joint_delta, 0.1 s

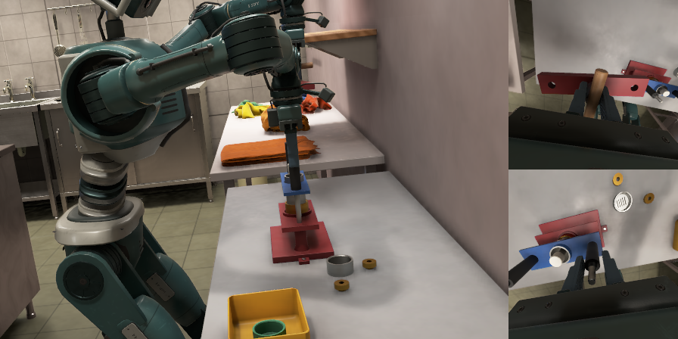R joints 104 30 -102 114 -81 81 -98, 383 -77 220, 0 -1 -100, -1 -100 1, 31. L joints 134 55 -117 100 -65 97 -140, 433 295 369, -1 0 -100, -1 -100 0, 22. Torso joints 396. Base. Camera 320 -1334 496, -2 97 -22, 99 -1 -11

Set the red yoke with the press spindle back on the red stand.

R500499500500500500500507 L501500501499501502500478 B500500500
